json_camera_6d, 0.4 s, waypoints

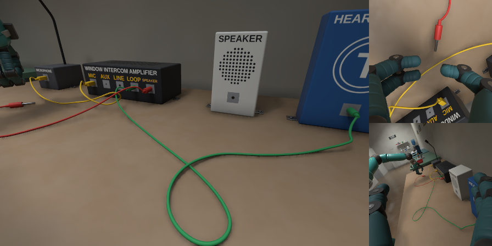R 346 -231 88, -83 -16 54, 55 -5 83, 126, tips 0 -75 146, 12 74 147, -12 74 147. L -428 -108 467, -7 76 65, -46 -60 65, 26, tips 0 22 129, 12 -21 130, -12 -21 130. Base. Head 23 24. Camera 168, 0 -91 -41
{"right": {"position": [0.346, -0.231, 0.088], "rotation": [0.108, -0.985, -0.134, 0.550, -0.053, 0.834], "gripper": 0.126, "thumb": [0.000, -0.075, 0.146], "index": [0.012, 0.074, 0.147], "middle": [-0.012, 0.074, 0.147]}, "left": {"position": [-0.428, -0.108, 0.467], "rotation": [-0.883, 0.251, -0.397, -0.464, -0.599, 0.653], "gripper": 0.026, "thumb": [0.000, 0.022, 0.129], "index": [0.012, -0.021, 0.130], "middle": [-0.012, -0.021, 0.130]}, "base": [0.000, 0.000, 0.000], "head": [0.399, 0.419]}

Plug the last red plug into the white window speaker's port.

{"right": {"position": [0.346, -0.231, 0.089], "rotation": [0.107, -0.985, -0.134, 0.550, -0.053, 0.834], "gripper": 0.126, "thumb": [0.000, -0.075, 0.146], "index": [0.012, 0.074, 0.147], "middle": [-0.012, 0.074, 0.147]}, "left": {"position": [-0.482, -0.081, 0.486], "rotation": [-0.911, 0.277, -0.305, -0.394, -0.374, 0.839], "gripper": 0.027, "thumb": [0.000, 0.023, 0.130], "index": [0.012, -0.021, 0.130], "middle": [-0.012, -0.022, 0.130]}, "base": [0.000, 0.000, 0.000], "head": [0.399, 0.419]}
